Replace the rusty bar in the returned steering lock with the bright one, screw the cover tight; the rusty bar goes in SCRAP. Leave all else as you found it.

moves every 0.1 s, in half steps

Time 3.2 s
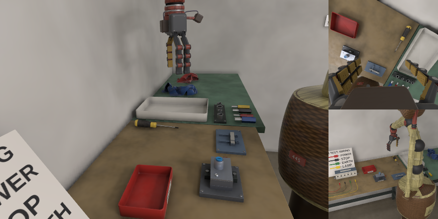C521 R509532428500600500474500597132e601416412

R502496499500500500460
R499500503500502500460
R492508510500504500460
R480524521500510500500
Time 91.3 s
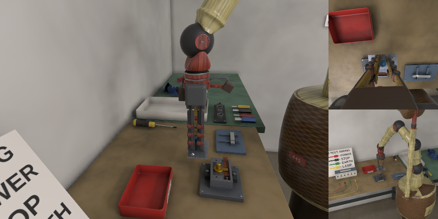C521 R519576381501600499521500598024e586426392

R457528542
R478546522
R493558509
R503558501
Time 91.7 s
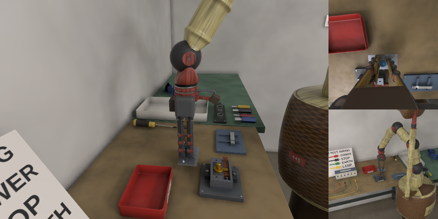C521 R514587385501600500521500598024e578433394

R502548499
R503534501
R505522501
R503508501
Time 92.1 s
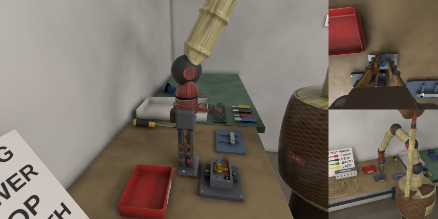C521 R514594385500600500521500598024e574439394

R503502501
hold
hold
R500496500
hold
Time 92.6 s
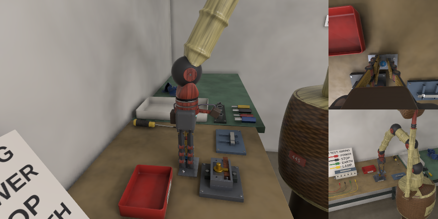C521 R514595385500600500521500598024e573439393

hold
hold
R503494501
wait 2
R502496499
hold
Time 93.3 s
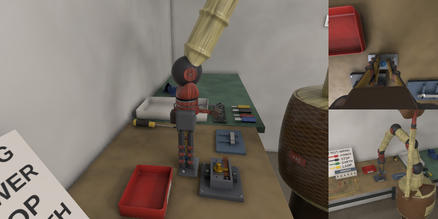C521 R514595385500600500521500598024e573439393

hold
R501496502500500500510
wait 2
R503496501
hold
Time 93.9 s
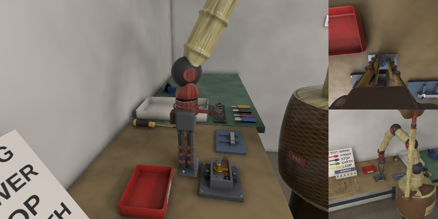C521 R514595385500600500521500598024e573439393

hold
hold
hold
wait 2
R501490502
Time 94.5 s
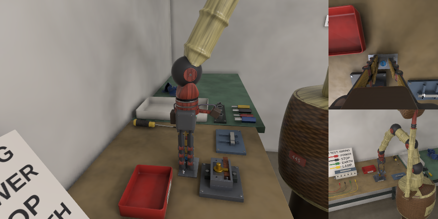C521 R514595385500600500521500598034e573439393

R503480501
R504468500
R510460497
R518452487
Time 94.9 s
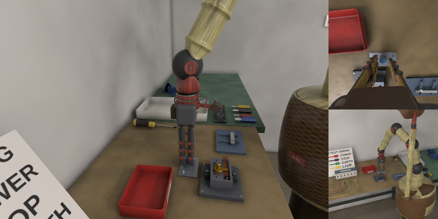C521 R515589384500600500521500598034e576435393

R530450475
R546452461
R559460451
R564472451
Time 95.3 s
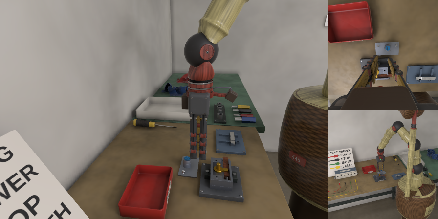C521 R524580377500600500521500598034e586428390

R558484454500500500494
R546494463
R533500473
R518504487
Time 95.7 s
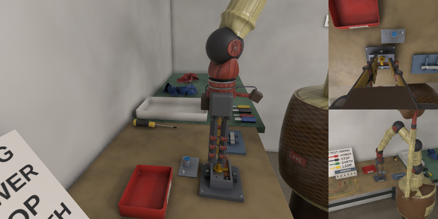C521 R534578368499600501521499598031e592424386

R510506497
hold
R501500502
hold
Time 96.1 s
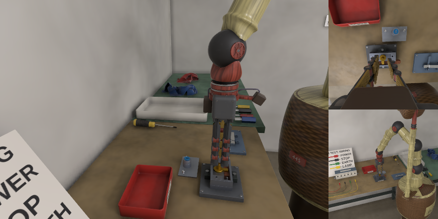C521 R534580367500600500521500598028e592425386

hold
R502496503
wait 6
R502498503
hold
hold
hold
R501504502500500500491
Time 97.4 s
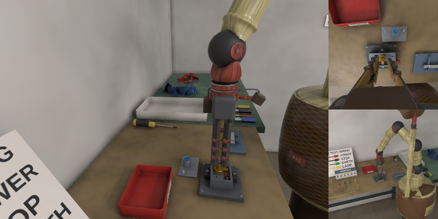C521 R535580368500600500521500598028e592425386

R501510502
R501518502
R500522500
R501520502
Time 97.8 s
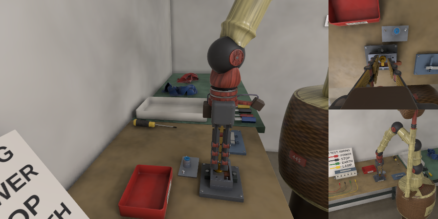C521 R534583368500600501521499598028e589427385

R501512502
hold
hold
hold
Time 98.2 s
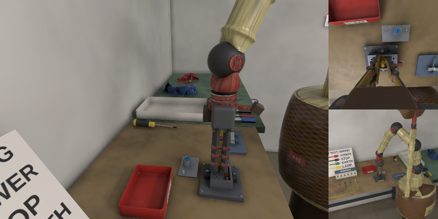C521 R534586367500600501521499598019e588428385

R501498502499500498481
hold
hold
hold
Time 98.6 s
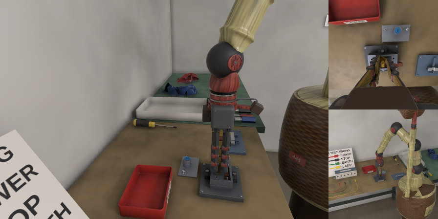C521 R534586367501600500521500598019e588429385

hold
hold
hold
hold
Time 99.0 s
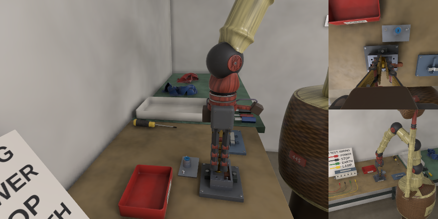C521 R534586367501600500521500598009e588429385

hold
hold
hold
hold
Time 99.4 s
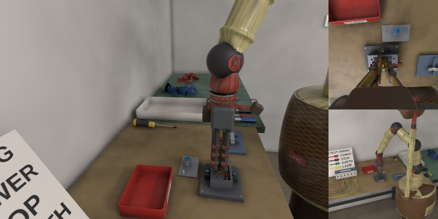C521 R534586367501600500521500598009e588429385

hold
hold
hold
hold
R502494503
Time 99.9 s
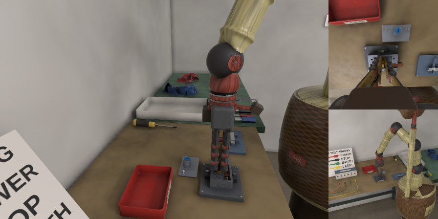C521 R534586367501600500521500598009e588429385

R502490503
R502488503498504501500
R502490503498512501500
R501494502500534500500
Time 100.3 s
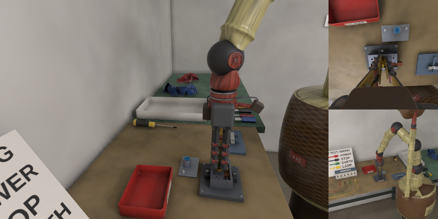C521 R534585367500600499525501597009e589428385

R501496502499558498500
R502496503499576498500
R502496503496584498500
R502498503496588498500
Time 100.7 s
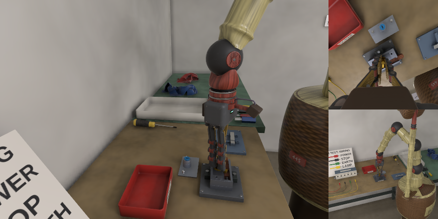C521 R534584367501600498569501572009e589428386

R502498503497588499500
R504498502497586499500
R504498502496582498500
R502500503493566497500
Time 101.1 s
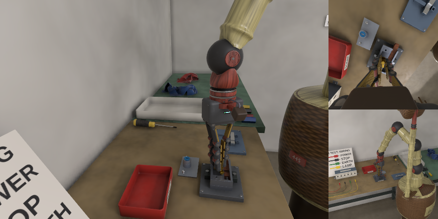C521 R535584368500600495598501517009e589427387

R500502504492544498500
R501502506491522501500
R503500505494508501517
R502498503497502502500
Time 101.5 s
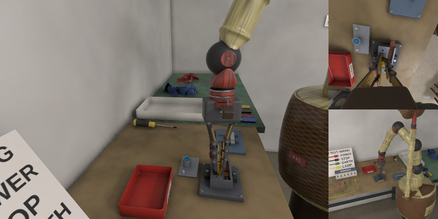C521 R535585368499599489600501496009e589427389

hold
R500496504500498500500
hold
hold
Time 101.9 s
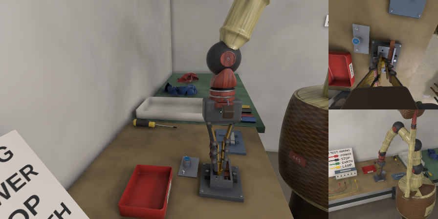C521 R535585368499599488600501496010e589428389

hold
hold
hold
hold
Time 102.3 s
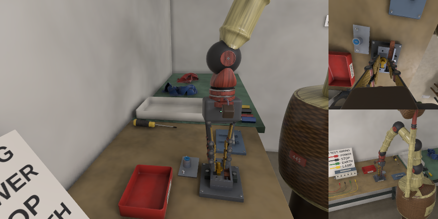C521 R535585368499599489600501496025e589427389

hold
hold
R503492501
R504484502
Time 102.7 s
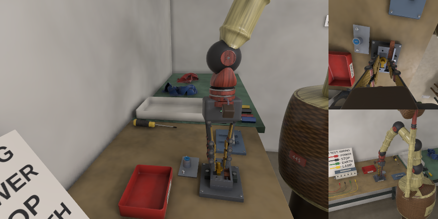C521 R535585368499599489600501496026e589427389

R504474507
R505468513502502499497
R515470529503508498497
R526478543508514498500
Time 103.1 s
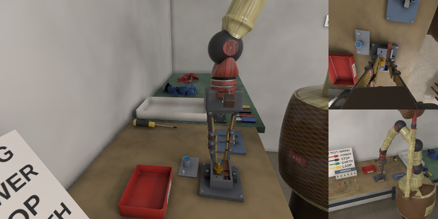C521 R537579372499600490600501493025e593424391

R533492555511518498500
R537506559514520496500
R531518549512518497500
R520524534508512498500
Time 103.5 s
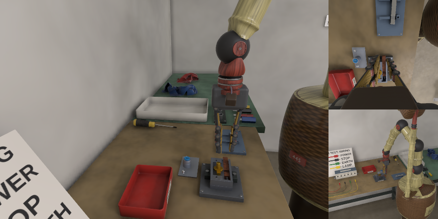C521 R543581383500600498598500480023e596422394

R510522517
R504514507
R503506501
hold
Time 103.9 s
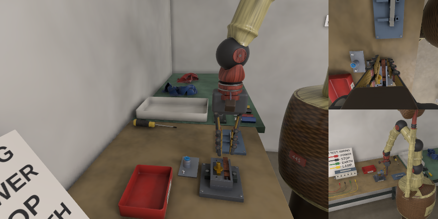C521 R544584384500600499598500479023e593424394

hold
hold
hold
R501500502
R501504502
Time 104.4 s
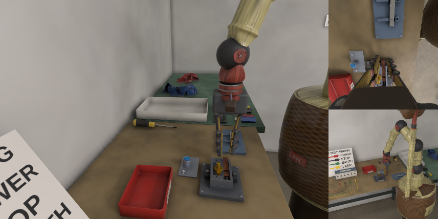C521 R544585384500600499598500479023e593424394

R504508502501500502500
R504508502
R503508501
R501508502
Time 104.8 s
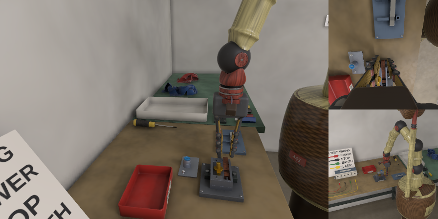C521 R544587384500600500598500479023e592425393

R501510502
R501510502
R503508501
R503508501500500500500
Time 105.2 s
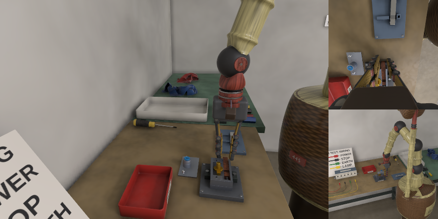C521 R544590384500600500598500479023e590427393

R501506502
hold
hold
R503496501500500500477
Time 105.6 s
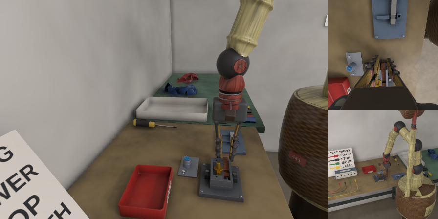C521 R544591384500600500598500479023e589428393

hold
hold
hold
hold
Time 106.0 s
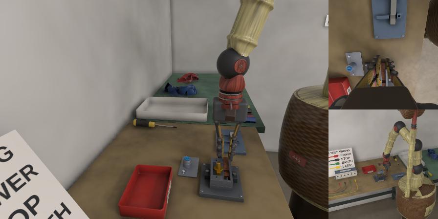C521 R544590384500600500598500479014e589427392

R502498503
hold
hold
hold
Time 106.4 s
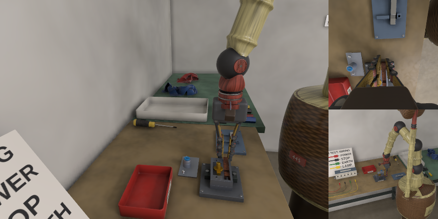C521 R544591384500600500598500478013e589427393

hold
hold
hold
R503494501
R503490501
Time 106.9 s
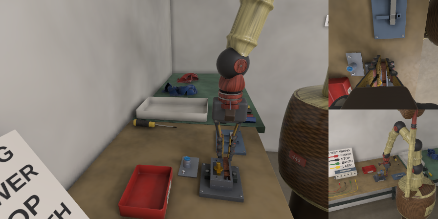C521 R544590384500600500597500478013e589427392

R503484501
R504478502
R504470502
R503464501
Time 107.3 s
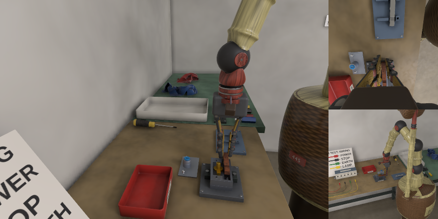C521 R544586384500600501598500478013e592425393

R497456499
R484454496
R461460489
R439474480
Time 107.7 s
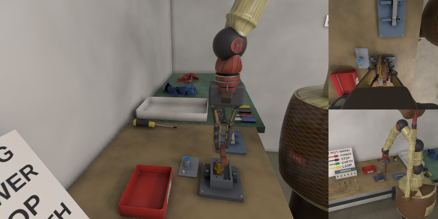C521 R539578382500600500598500479013e595421393

R416488473500498500500
R403496469500496500500
R400498469498496501500
R400498469
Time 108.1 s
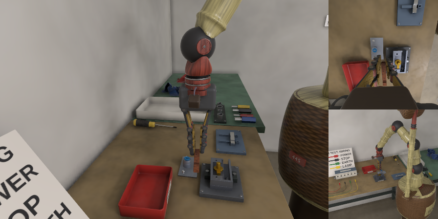C521 R518578375501600501598499481013e585427390

R400498469498498504500
R400498469499498503500
R403502469499496503500
R411506472
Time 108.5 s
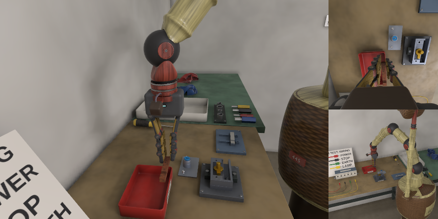C521 R497578368501600501599499483013e573436386

R431514478
R454520485
R478522494
R493516500
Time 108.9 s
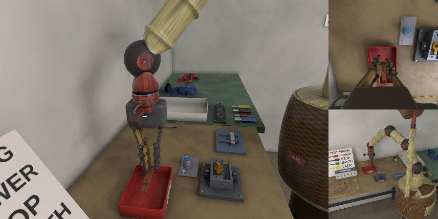C521 R488583365500600500599500483013e565444384

R502508503
hold
hold
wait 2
R501506502
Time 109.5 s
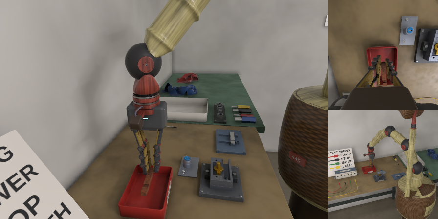C521 R488584365500600500599500483013e565445384

R501518502
R500534504
R500542507498502501500
R501536506
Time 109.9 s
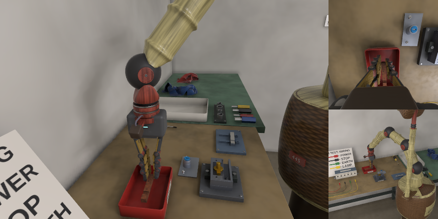C521 R487591366500600500598500483013e562449383

R502524503498502501500
R504512502
R503506501500500500513
R501500502
